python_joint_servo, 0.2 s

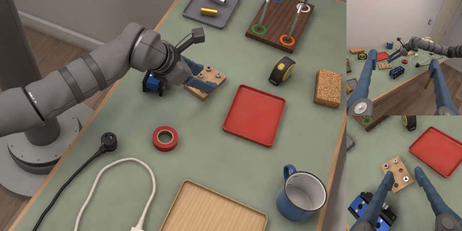R joints 24 55 -30 108 70 -64 -154, 607 -308 72, 63 29 -72, 42 -91 0, 50. L joints 9 22 -5 143 -124 75 -39, 400 32 322, 35 -93 -7, -93 -36 5, 124. Camera 468 -910 787, 7 56 -82, 100 -5 5
right.servo_j([0.420, 0.964, -0.532, 1.882, 1.227, -1.111, -2.685])
right.gripper.move(0.050)
left.servo_j([0.166, 0.387, -0.095, 2.495, -2.158, 1.313, -0.675])
left.gripper.move(0.124)

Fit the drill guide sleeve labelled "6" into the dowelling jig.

right.servo_j([0.417, 0.941, -0.541, 1.853, 1.205, -1.091, -2.705])
right.gripper.move(0.026)
